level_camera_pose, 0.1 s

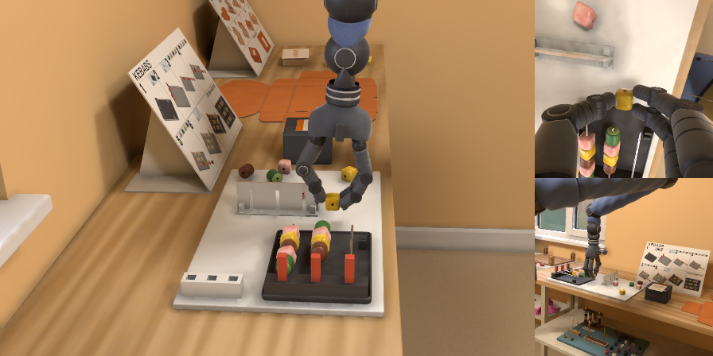R 97 573 1220, -9 100 0, 99 9 -9, 22, tips 0 -23 176, 15 22 178, -15 21 178. Base. Camera 651, -2 40 92, 100 4 0
R524643555491600500599509491022t500500500i500500500m500500500 B500500500

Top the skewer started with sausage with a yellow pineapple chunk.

R521644547492600501599508487007t500512495i500490497m500490497
